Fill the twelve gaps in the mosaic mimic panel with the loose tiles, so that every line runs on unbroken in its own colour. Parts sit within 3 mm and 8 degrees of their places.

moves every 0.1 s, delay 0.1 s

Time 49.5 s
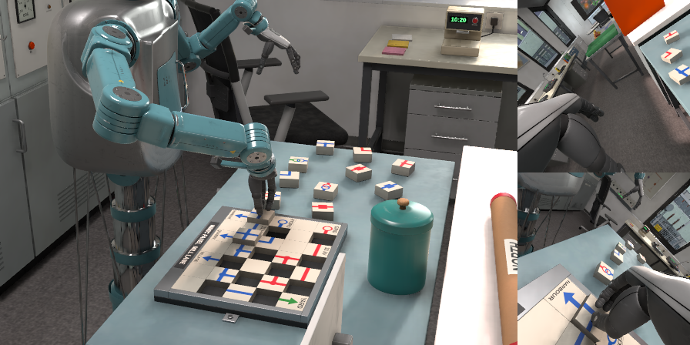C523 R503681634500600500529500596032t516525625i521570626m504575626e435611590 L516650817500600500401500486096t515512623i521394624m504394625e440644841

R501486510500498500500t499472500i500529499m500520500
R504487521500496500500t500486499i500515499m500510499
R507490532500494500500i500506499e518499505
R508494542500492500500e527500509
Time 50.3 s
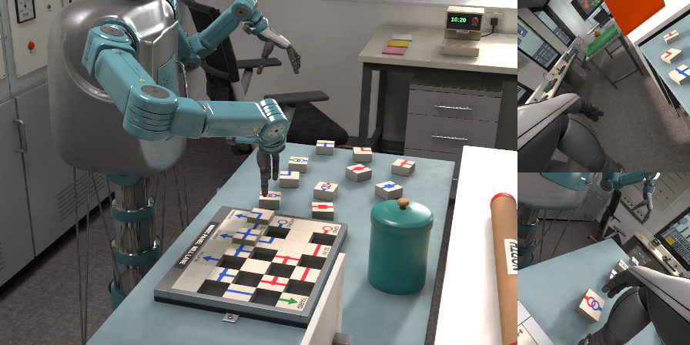C523 R508676661500600499512501599081t515499624i521595625m504595625e451613597 L516650817500600500401500486096t515512623i521394624m504394625e441644841

R503510520501497500500
R501505509
hold
hold
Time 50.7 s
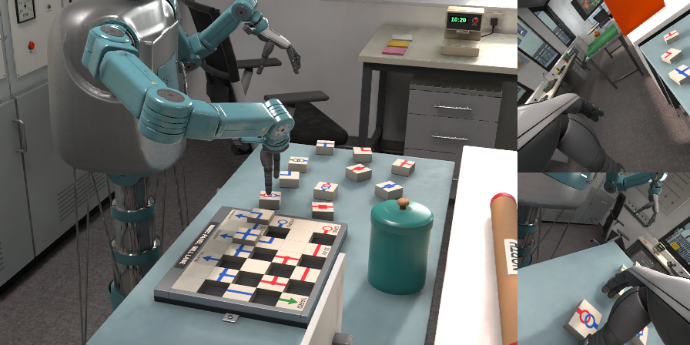C523 R508679667500600500509500600081t515499624i521595625m504595625e455615600 L516650817500600500401500486096t515512623i521394624m504394625e441644841

R501511499t500503500i500497500m500497500
R501522499500499500500t500508500i500492500m500492500
R500523500t500512500i500488500m500488500
R500517500t500512500i500488500m500488500
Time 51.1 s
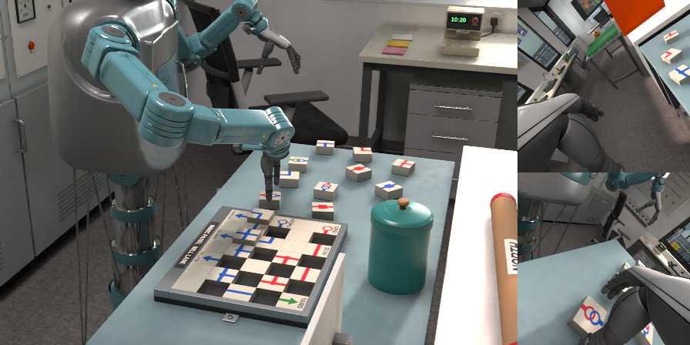C523 R509685666500600500508500600068t515505624i521588625m504588625e455618601 L516650817500600500401500486096t515512623i521394624m504394625e441644841

R500510500t500511500i500488500m500488500
Rt500510500i500488500m500488500
Rt500510500i500488500m500488500
R500498500t500499500i500499500m500500499
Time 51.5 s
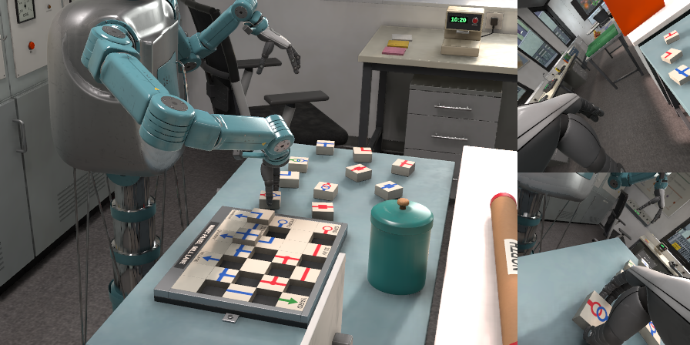C523 R509688666500600500509500600046t515514625i521575626m504575626e455619602 L516650817500600500401500486096t515512623i521394624m504394625e441644841

R500488500t500512499i500494499m500498499
R500477499500501499500t501526495i500487497m500495498e498487495
R500471495500506499500t503535490i499480494m500490497e493483491
R499473491500511500500t503533491
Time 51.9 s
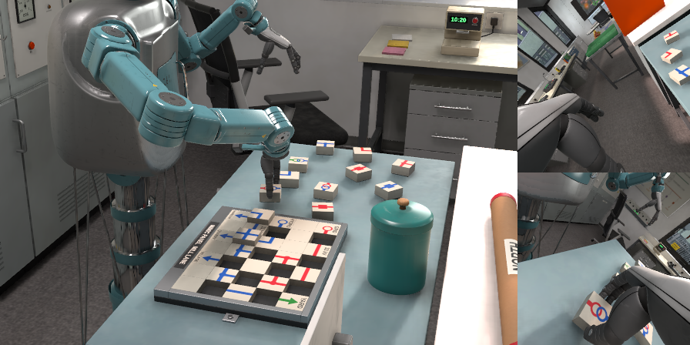C523 R509680666501600500512500599044t515516624i521575626m504576625e454615599 L516650817500600500401500486096t515512623i521394624m504394625e440644841

R498481487500516501500t503535490i499476493m500486496
R499489486500518501500
R499495491500512500500t503534490
hold
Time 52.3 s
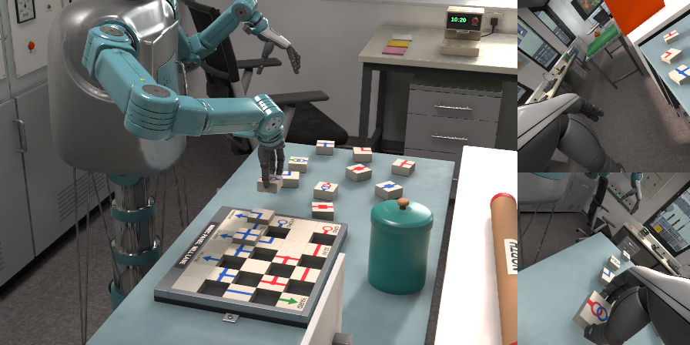C523 R508674661500600500533500595044t515516625i520575625m503576625e448611595 L516650817500600500401500486096t515512623i521394624m504394625e440644841

R500500500
hold
hold
R500499494500508500500
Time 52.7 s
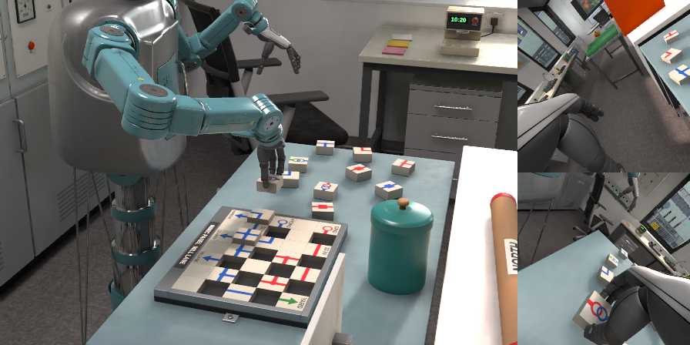C523 R508674661500600500533500594044t516517625i520575625m503576625e447611595 L516650817500600500401500486096t515512623i521394624m504394625e441644841

R499498487500517500500
R498498484500521500500
R498498484500520500500
R499499484500520500500
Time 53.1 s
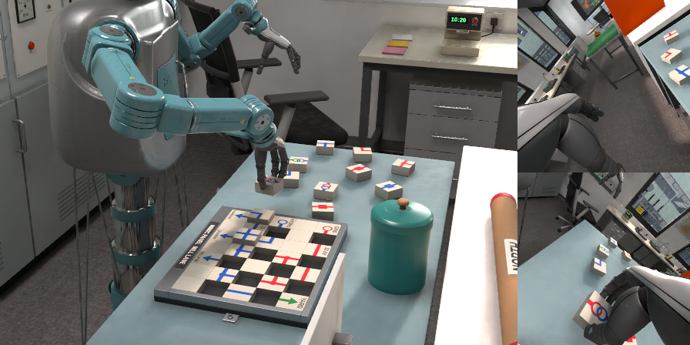C523 R508673655500600500556500583044t516517625i520575625m503576625e440609592 L516650817500600500401500486096t515512623i521394624m504394625e440644841

R499500484500520500500
R498500485500520500500
R498500485501520500500
R499500484500521500500
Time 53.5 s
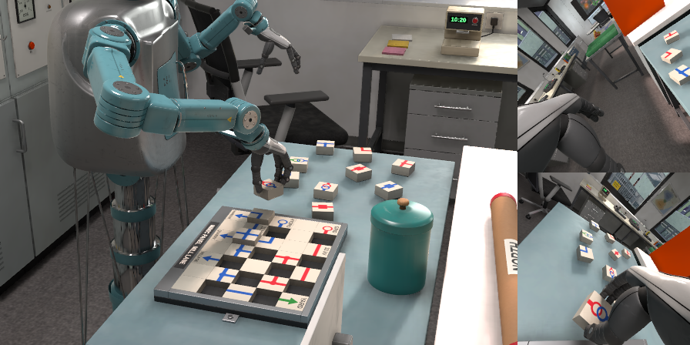C523 R507673648500600500578500563044t516517625i520575625m503576625e434608590 L516650817500600500401500486096t515512623i521394624m504394625e440644841

R499500484500521500500
R499500484500520500500t501534490i500476494
R499500484500520500500
R499500485500520500500
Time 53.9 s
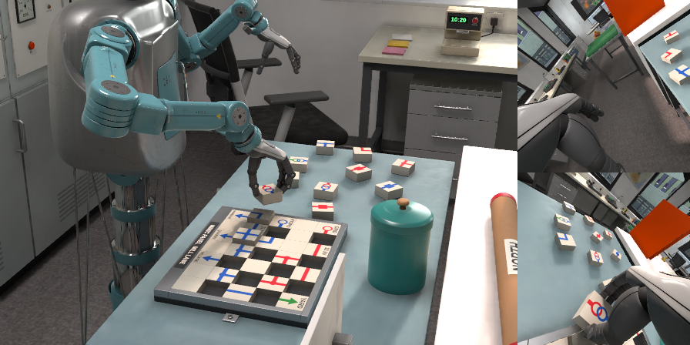C523 R507673642500600500593500538044t515516624i521575625m503576625e429607589 L516650817500600500401500486096t515512623i521394624m504394625e440644841

R499500485500521500500
R498500485500521500500
R498500484500520500500
R499500484500520500500
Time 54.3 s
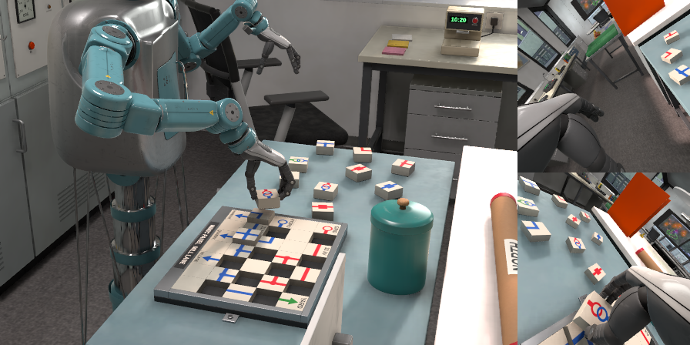C523 R506673635500600500600500509044t514516624i521575625m504576625e427607588 L516650817500600500401500486096t515512623i521394624m504394625e440644841

R499500484500520500500
R499500485500521500500
R498500485500521500500
R498500485500520500500e503498500
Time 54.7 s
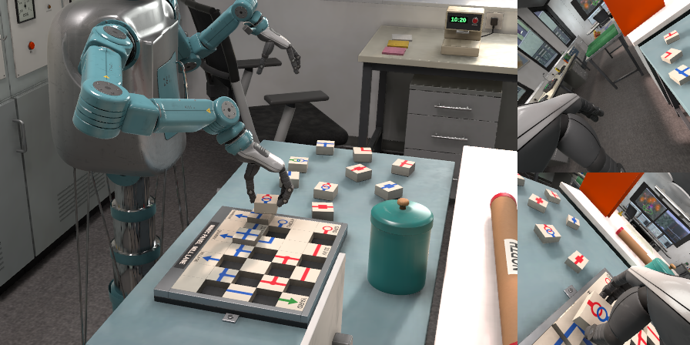C523 R506673628500600500598500479044t514516624i521575625m504576625e426608588 L516650817500600500401500486096t515512623i521394624m504394625e440644841

R499500484500520500500
R499500484500520500500
R499500484500520500500
R499500485499520500500
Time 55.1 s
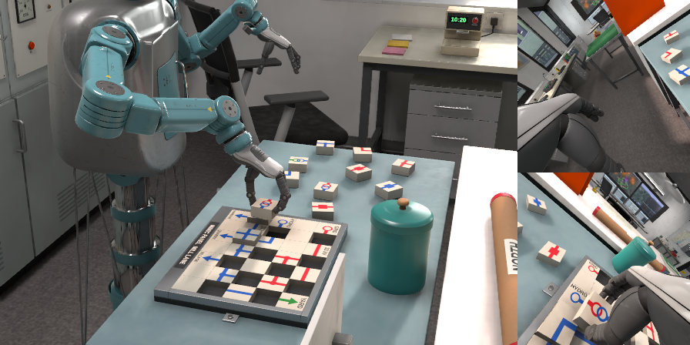C523 R505673622501600500587500451044t514516624i521575625m504576625e428608588 L516650817500600500401500486096t515512623i521394624m504394625e441644841

R499500485499520501500t504535490
R499500485500520501500
R499500484500520500500
R498500484500520500500
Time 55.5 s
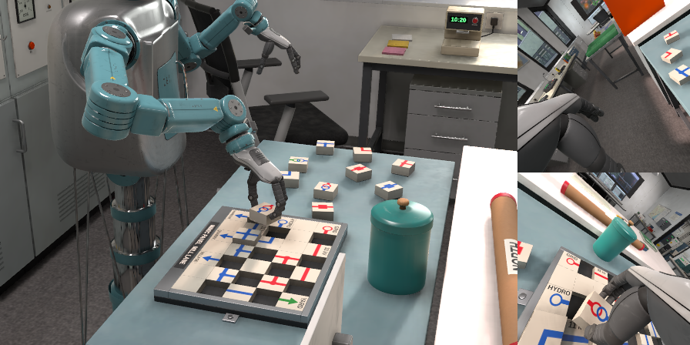C523 R505673615500600500570500428044t515516624i521575625m504576625e431609589 L516650817500600500401500486096t515512623i521394624m504394625e441644841

R498500484500520500500
R499500485500520500500
R499500485500521500500
R499500484499521500500
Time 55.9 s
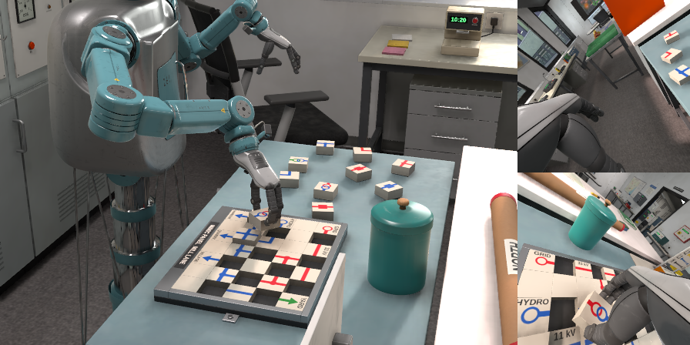C523 R504673609500600500545500411044t515516624i521575625m504575625e434610590 L516650817500600500401500486096t515512623i521394624m504394625e441644841

R499500484500520500500
R499500485500520500500e509499502
R498500485500520500500
R499500485499520500500
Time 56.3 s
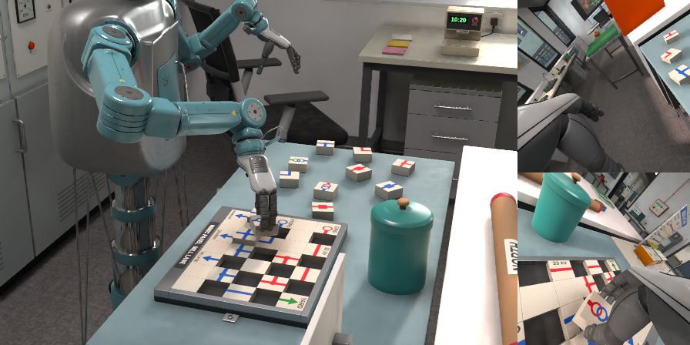C523 R504673602500600500517500402044t515516624i521575625m504575625e437611591 L516650817500600500401500486096t515512623i521394624m504394625e441645841

R499501484500520500500
R498502484500520501500
R499502484500520500500
R499504485500520500500
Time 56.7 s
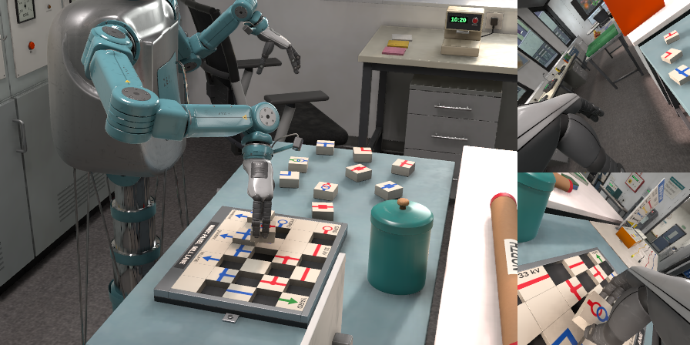C523 R503674595500600500488500401044t515516624i521575625m504575625e441612592 L516650817500600500401500486096t515512623i521394624m504394625e441645841

R499506486500518500500
R499504491499511500500
R500502497499504500500
R500500500
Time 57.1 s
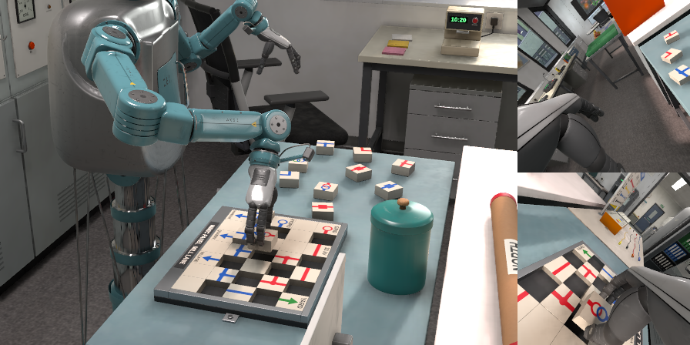C523 R503676591500600500471500404044t515516624i521575625m504575625e443613594 L516650817500600500401500486096t515512623i521394624m504394625e441645841

R500500500500500500500
hold
R500503500
R499510500500499500500
R499514501
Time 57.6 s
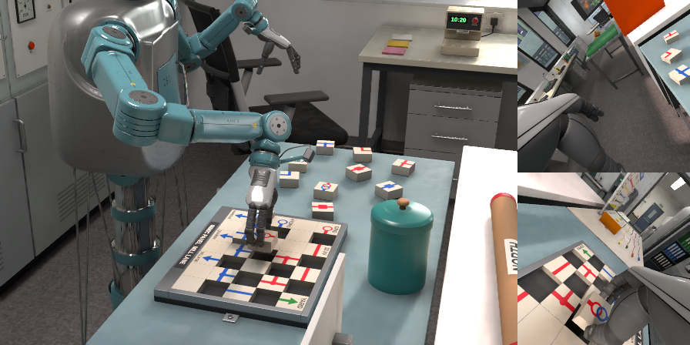C523 R503677591500600500471500404044t515516624i521575625m504575625e443614594 L516650817500600500401500486096t515512623i521394624m504394625e441645841

R500514500
R500512500499500499500
R500511500
R500511500500500500500
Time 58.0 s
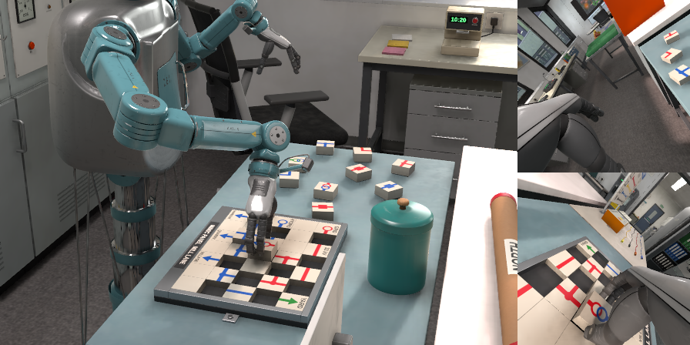C523 R503682592501600499472499404044t516516625i521575625m504575625e443616594 L516650817500600500401500486096t515512623i521394624m504394625e441645841

R499513499
R499511499
R499508499
hold
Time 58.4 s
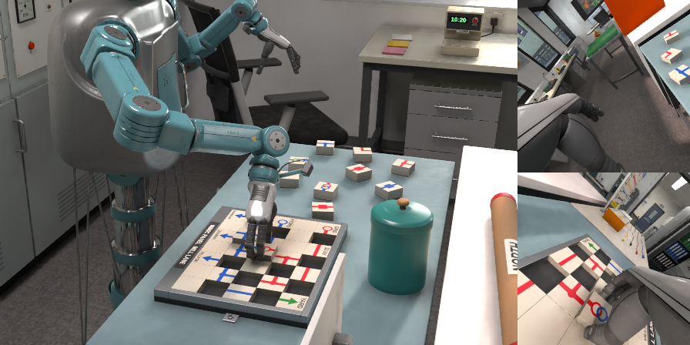C523 R503684592501600499471500404044t515516624i521575625m504575625e443617595 L516650817500600500401500486096t515512623i521394624m504394625e441645841

Rt502535490m501488497
hold
Rt501527493i499483496m501491498
R500504500t500509499i500494499m500497499
R500501500t500499500i500501500m499500500
Rt500499500i500502500m499501500
R500498500t500499500i500502500m500502500
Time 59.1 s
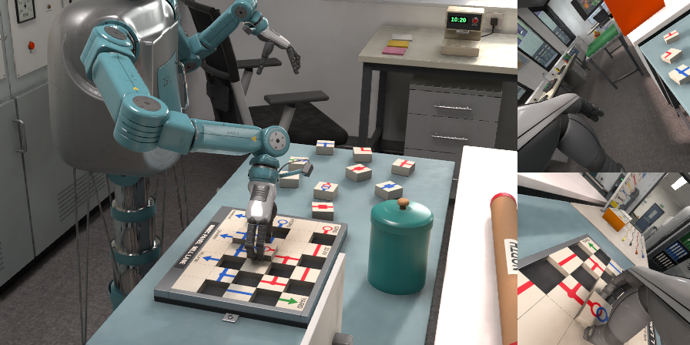C523 R503684592501600499471500404047t515513624i521576625m504576625e444617595 L516650817500600500401500486096t515512623i521394624m504394625e441645841

R500489500t500499500i500502500m500503500
R500480500501501501500t500497500i500504500m500505500e499488497
R500484500t500497500i500503500m500503500e500490498
Rt500499500
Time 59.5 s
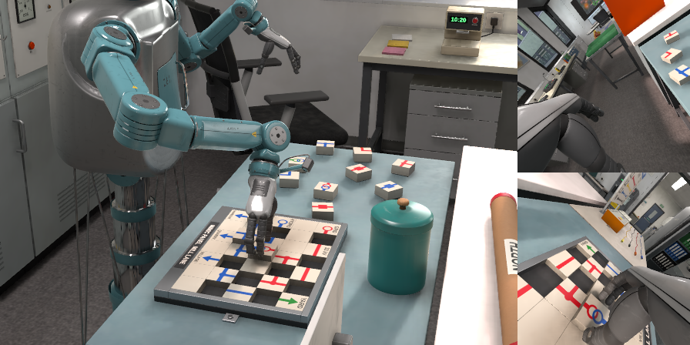C523 R503679592500600500471500404053t515511624i521579625m503580625e443614594 L516650817500600500401500486096t515512623i521394624m504394625e441644841

Rt500501500
R500500499t500502500
Rt500502500
R500500500t500506500i500495500m501495500
R500502500t500511500i500489500m501489500
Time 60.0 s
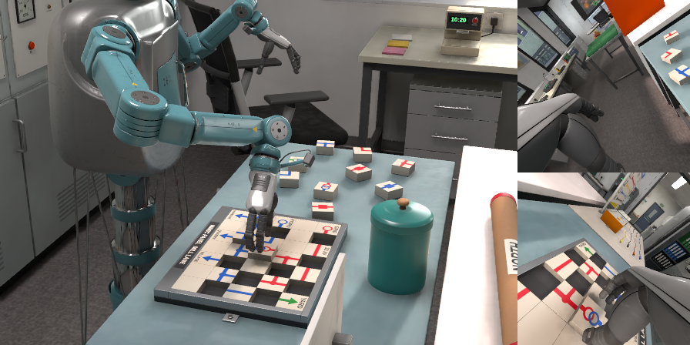C523 R503679592500600500471500404051t515513624i521579625m504580625e443614594 L516650817500600500401500486096t515512623i521394624m504394625e441644841

R500503500t500512500i500488500m500488500
R500503500t500511500i500490500m500490500
R500502500t500503500i500495500m500495500
R500502500t500503500m500497500
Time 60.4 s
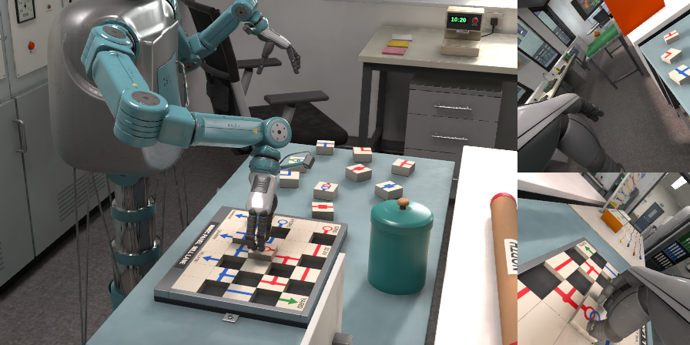C523 R503680591500600500471500404027t515525625i521566625m504567625e444614594 L516650817500600500401500486096t515512623i521394624m504394625e441644841

R500505500t500502499i500498500m500499500
R500508500t501511497i500493498m500497499
R500511500t500501500i500499500m500499500
R500513501t500507499i500496499m500498499
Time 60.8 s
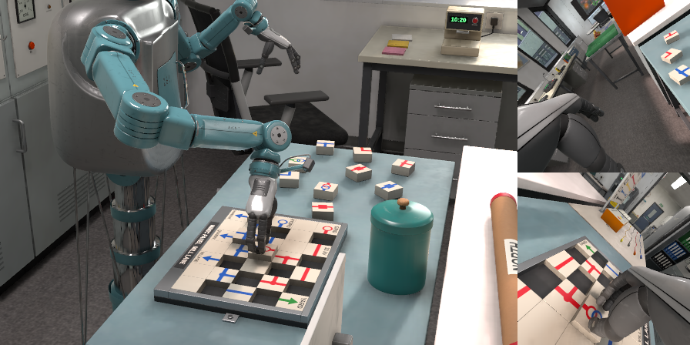C523 R503681591500600500470500405018t516531623i521563624m504564624e444615594 L516650817500600500401500486096t515512623i521394624m504394625e441644841

R500514502t500510497i500494498m500497499
Rt501511497i500493498m500496499
R499514500t501508498
Rt501503500i500499501m500500501
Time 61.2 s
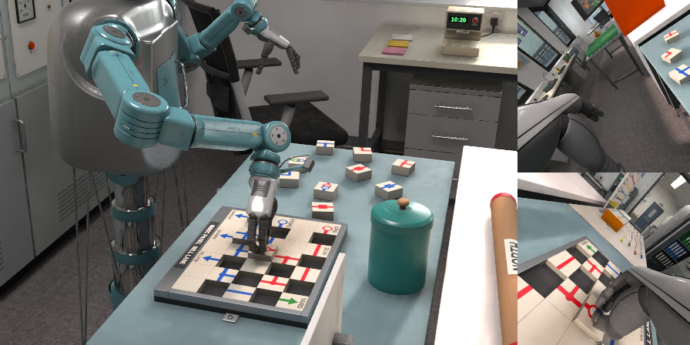C523 R503682591501600499470500405004t516539621i521557622m504560622e444615594 L516650817500600500401500486096t515512623i521394624m504394625e440644841

Rt500497502i500503502m500503502
R499511501t499496502i500504502m500504502
R499506501t499487503i500512503m500511503
R500499502t499471505i501526505m500524504
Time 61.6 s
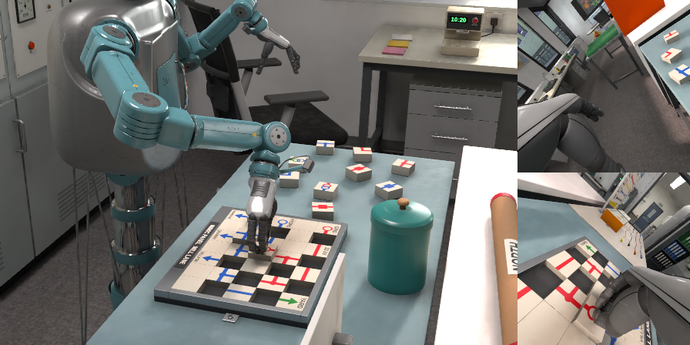C523 R504682591501600500470500404005t516539621i521557623m504561623e444615594 L516650817500600500401500486096t515512623i521394624m504394625e440645841

R500492503t499461504i501537503m500530503
R502488505500499501500t500468501i500533501m500524501
R509485514500498500500i500519498m500516499
R516487525500497500500i500506499m500508499
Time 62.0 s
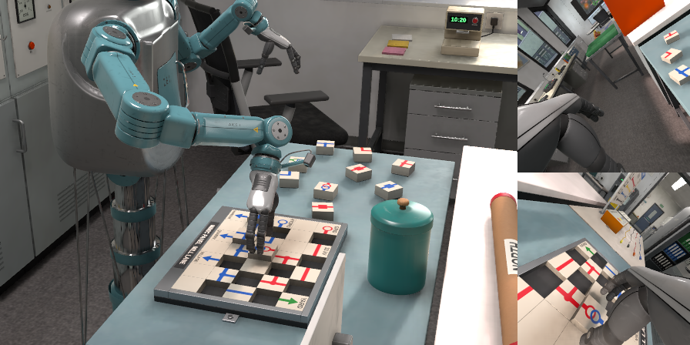C523 R505677594500600500472500404078t515501625i521595626m504592626e445615595 L516650816500600500401500486096t515512623i521394624m504394625e441644841

R523492535500495500500i500500499m500504499
R526497541500494500500
R528499544500494500500i500499500e533505522
R528500545500495500500e534502524
